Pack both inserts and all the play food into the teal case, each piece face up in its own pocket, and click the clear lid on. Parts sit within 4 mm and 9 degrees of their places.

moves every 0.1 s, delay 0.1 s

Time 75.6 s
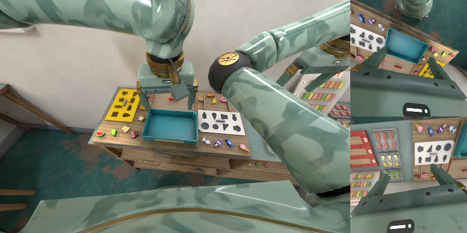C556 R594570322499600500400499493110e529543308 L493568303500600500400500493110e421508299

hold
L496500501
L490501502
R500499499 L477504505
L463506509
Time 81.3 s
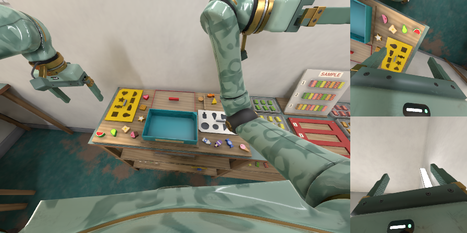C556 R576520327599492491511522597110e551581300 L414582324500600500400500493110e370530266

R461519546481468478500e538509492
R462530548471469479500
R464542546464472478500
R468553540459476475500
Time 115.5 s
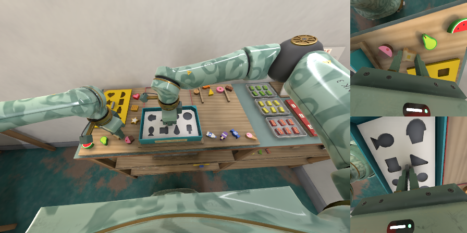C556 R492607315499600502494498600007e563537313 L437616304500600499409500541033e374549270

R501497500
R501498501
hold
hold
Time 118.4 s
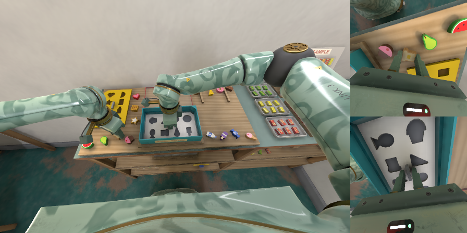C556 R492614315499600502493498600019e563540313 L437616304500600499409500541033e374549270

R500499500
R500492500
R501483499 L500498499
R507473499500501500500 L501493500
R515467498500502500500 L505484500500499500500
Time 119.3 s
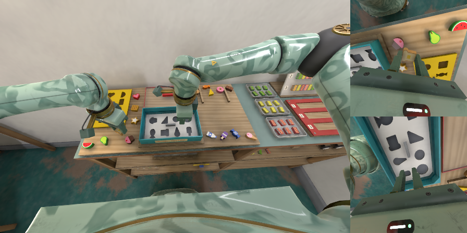C556 R507600313498600502500498600033e576532311 L445604305500600500406500533033e377544275

R566500490499508499500 L561488503500483500500
R567500490499508499500 L563496503500482500500
R567500490499509499500 L560503502500483500500
R567500490499509499500 L556510502500485499500
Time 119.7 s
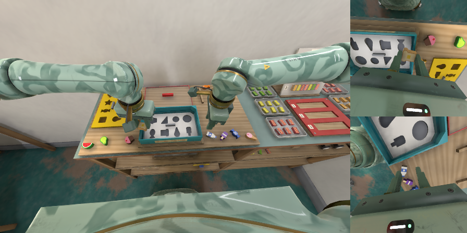C556 R534600310498600501511499599038e602531299 L470600306499600499400499510033e396537293

R567502490500508499500 L543519502500488499500
R566505490500508499500 L528524501501492499500e527519509
R562512490499508499500 L513522500501496499500
R555519492499507499500 L504515500
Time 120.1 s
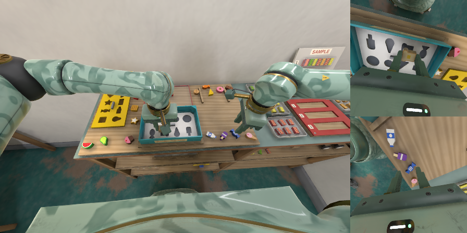C556 R561601306499600502523499597038e624532277 L486607307499600499400499494033e414540301

R541519494499505499500 L500507500
R526515496500503499500
R513508497500502499500
hold
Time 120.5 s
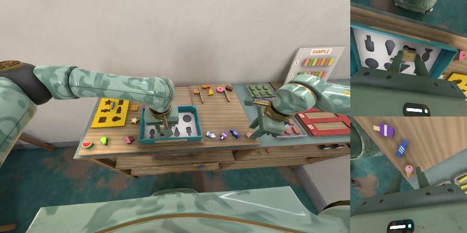C556 R576608304499600501530499595038e632536260 L487610307500600500400500494033e415543301

R501500500 L500500500
hold
hold
hold
R499505500 L500503499
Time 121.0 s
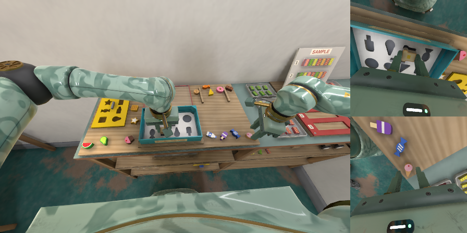C556 R577608304500600501530499595038e632536260 L487610307500600500400500494033e415544301

R499511501 L500506498500499500500
R499514500 L500506498
R500513500 L500505499
R500511499 L500504499
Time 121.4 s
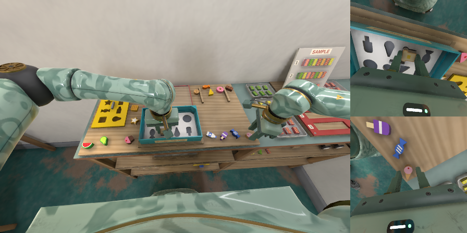C556 R577612304500600501530500595038e632537261 L487612306500600500400500493033e415545301

R500508499 L500504500
L500503500
L500502500
hold
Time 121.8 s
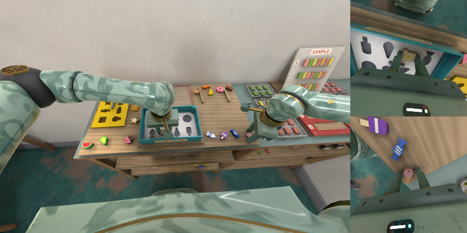C556 R577616304500600501530499595038e632538262 L487614306500600500400500493033e415546300

hold
R500500500500500500481
hold
hold
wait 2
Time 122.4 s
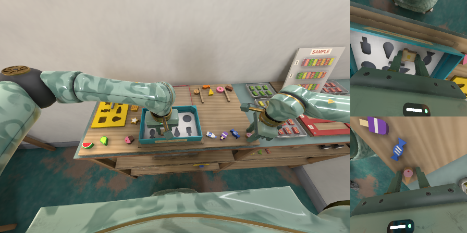C556 R577616304500600501530499595029e631538262 L487614306500600500400500493033e416546300

hold
hold
R500499499500500500495
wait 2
R499500500
L500500499500500500510
L500500499500500500506
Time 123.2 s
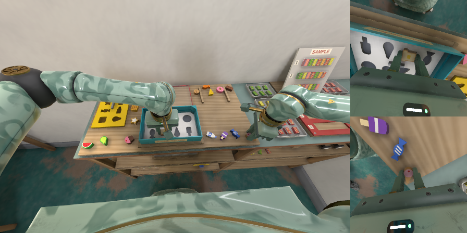C556 R577616304500600501530499595023e631538262 L487614306500600500400500493033e416546300

hold
hold
R499498500 L500498500
R494491500500495500500 L500490500
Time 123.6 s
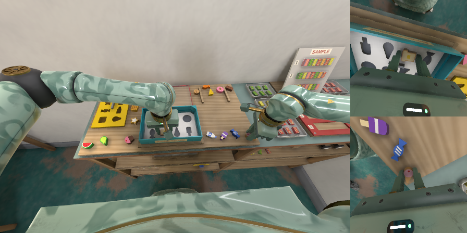C556 R577616304500600501530500595023e631538262 L487614306500600500400500493039e416546300

R487481500500489500500 L498480499
R475468500500479500500 L490465497500496500500
R463460501500470500500e488481528 L479456495500491500508
R455467501500463500500 L460463492500483500500
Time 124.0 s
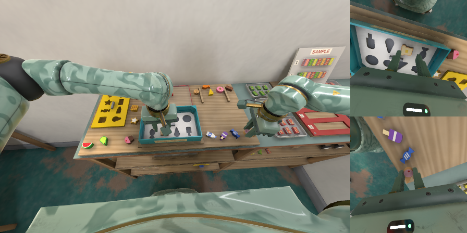C556 R569606304500600501509499600023e630536265 L484604306500600500401500489040e413540300

R452480501500460500500 L444479488499476500500e447481474
R451492500500459500500 L436496485499473500500e440495465
R451497501500459501500 L437509485499473500500
R452499501500459501500 L451523488499479501500
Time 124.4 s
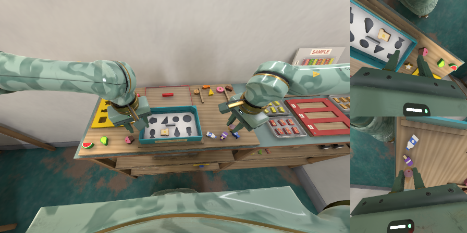C556 R549599305500600501453499588023e619529283 L462597301500600500409500458047e394531291

R452499500500459500500 L468531492500486501500
R452500501500459500500 L484528496500493501500
R451500501499459501500 L494519498
R452499501500460501500 L499510499
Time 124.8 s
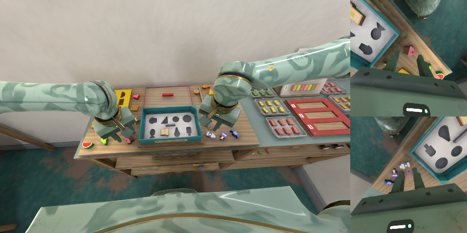C556 R529599305500600501411500546023e601525299 L450608299500600500418500442047e381538280

R453499500500460501500
R453502500500460500500
R455507501500462500500
R464516501500470501500
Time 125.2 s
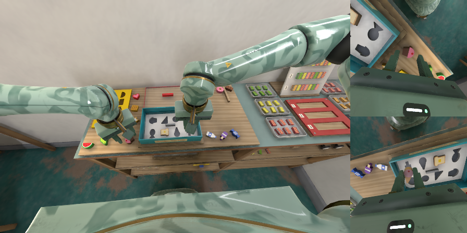C556 R509599305500600500401500489023e580523309 L450610299500600500418499442047e381539281

R475524501500478501500
R488523500501488501500
R496517500
hold
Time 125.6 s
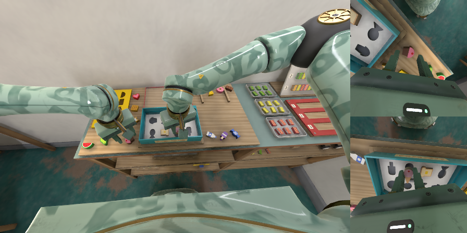C556 R500608305500600501407500462023e567527312 L450610299500600500418500442047e382539280

R501503500500500500500
hold
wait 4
R500499500
hold
